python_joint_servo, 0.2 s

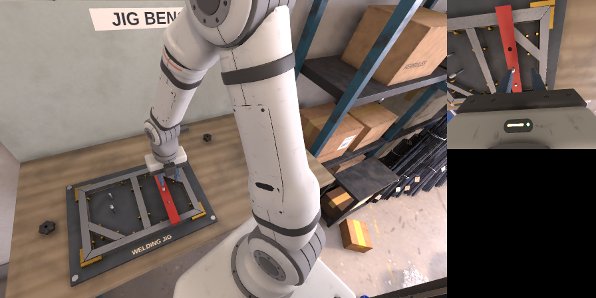R joints -7 23 133 0 24 21, 434 46 76, 0 0 -100, -24 -97 0, 38. Torso joints 562. Base. Camera 57 222 671, 46 -51 -73, -65 -76 12
arm.servo_j([-0.121, 0.409, 2.320, -0.001, 0.414, 0.361])
arm.gripper.move(0.038)
torso.move(0.562)
base.move(0.000, 0.000, 0.000)

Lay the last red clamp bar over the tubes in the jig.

arm.servo_j([0.026, 0.382, 2.326, -0.002, 0.435, 0.259])
arm.gripper.move(0.046)
